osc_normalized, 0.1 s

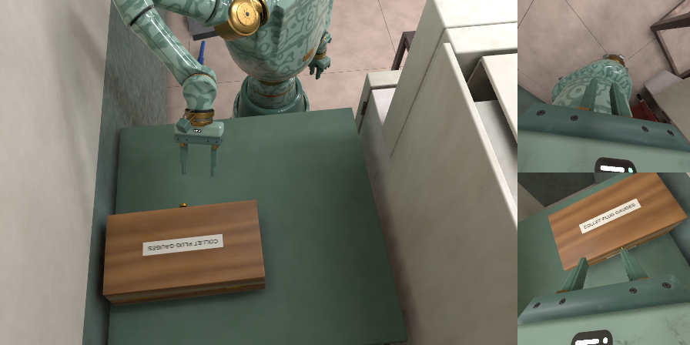R 239 -599 1072, 35 -54 -76, -84 -54 0, 60. L 38 256 515, -1 0 -100, 99 -16 -1, 24. Base. Camera 739 -955 2086, -32 38 -87, 78 62 -2

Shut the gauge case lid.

[0.001, 0.001, 0.003, 0.000, 0.000, 0.000, -0.09, 0.000, 0.000, 0.000, 0.000, 0.000, 0.000, 0.57, 0.000, 0.000, 0.000]
